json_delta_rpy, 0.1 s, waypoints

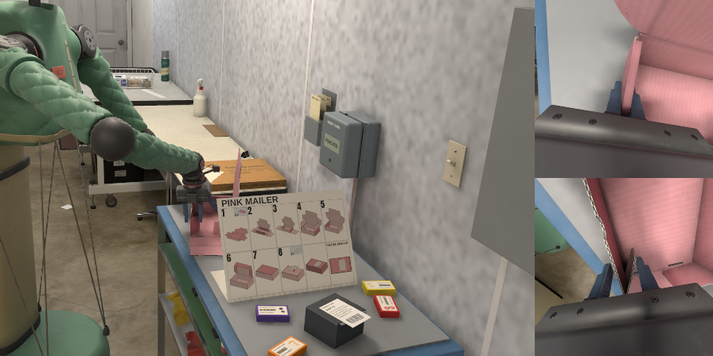R 643 -38 60, 5 1 -100, 97 22 5, 40. L 683 154 33, 55 14 -82, 23 -97 -1, 9. Base. Camera 1149 -1908 893, -12 94 -33, 99 15 6

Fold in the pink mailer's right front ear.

{"right": {"position": {"x": 6.4, "y": 0.4, "z": 8.3}, "rotation": {"roll": 0.9, "pitch": -3.6, "yaw": 0.0}}, "left": {"position": {"x": -0.1, "y": -0.2, "z": -0.5}, "rotation": {"roll": 0.6, "pitch": -0.4, "yaw": -0.3}, "grip": 0.01}, "base": {"forward": 0.1, "left": 0.0, "turn_left": 0.0}}
